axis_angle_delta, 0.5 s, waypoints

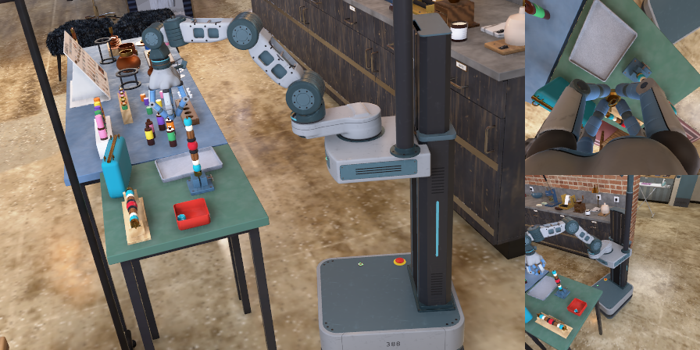R 673 -35 244, 0 0 -100, -18 98 0, 20, tips 0 -18 157, 20 0 157, 0 21 157, -19 0 157. Base. Camera 173 1872 1013, 10 -87 -47, -99 -5 -12

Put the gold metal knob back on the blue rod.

position: -5.1 6.0 5.0; rotation: 0.00 0.01 1.00 62.0; gripper: 0.5; thumb: 0.0 1.0 -0.5; index: -1.4 0.0 -0.7; middle: 0.0 -1.5 -0.7; ring: 1.3 0.0 -0.7
base: 0.0 0.0 0.0
